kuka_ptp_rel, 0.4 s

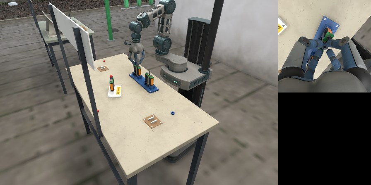R joints 82 -79 -14 131 1 63 -160, 326 -178 138, 0 0 -100, -92 39 0, 23, tips 0 -21 158, 21 0 158, 0 21 158, -21 0 158. Torso joints 575. Base. Camera 1042 828 732, -48 -66 -58, -80 60 -2

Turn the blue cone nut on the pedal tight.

PTP_REL {A1 0.06, A2 0.27, A3 0.17, A4 -0.14, A5 -0.46, A6 0.07, A7 -1.09}
GRIP(16.0)
SET_thumb({thumb_x 0.0, thumb_y 6.6, thumb_z 0.1})
SET_index({index_x -4.9, index_y 0.0, index_z 0.0})
SET_middle({middle_x 0.0, middle_y -5.9, middle_z 0.0})
SET_ring({ring_x 6.1, ring_y 0.0, ring_z -0.1})
